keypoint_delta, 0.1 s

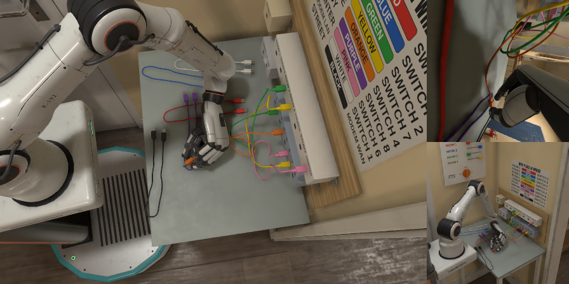R -81 893 251, -69 52 -50, 61 3 -79, 9, tips 21 46 176, 22 89 178, 9 62 105, -14 57 94, -30 55 85. Camera 920, -1 95 32, 100 1 0

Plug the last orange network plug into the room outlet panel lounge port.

R500507500498499504503500497t500499500i500501500m500500500r500500500l500500500
